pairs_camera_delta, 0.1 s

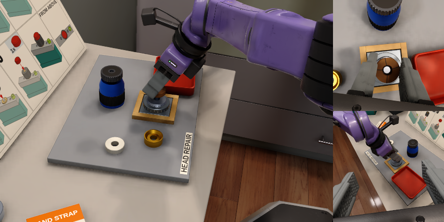R 154 -334 827, -57 79 -23, -78 -44 43, 94. L -22 -53 837, -49 54 69, 40 -57 72, 34. Base. Camera 570, 6 -77 -64

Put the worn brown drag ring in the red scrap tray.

R: position x=+0 y=+0 z=+0 | L: position x=+2 y=-20 z=-15 rotation rx=+0.0 ry=+0.2 rz=+0.2 grip=-33 | base forward=+0 left=+0 turn_left=+0.0
